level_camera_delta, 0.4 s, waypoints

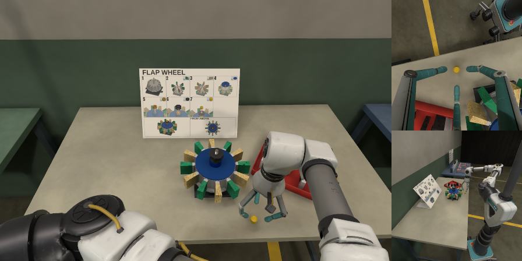R 198 688 349, 0 100 0, -76 0 66, 56, tips 0 -35 200, 30 17 200, -30 18 200. Base. Camera 752, 1 69 72, 100 -1 0

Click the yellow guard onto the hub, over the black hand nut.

R500514500500500500499i500500500m500500500 B500500500
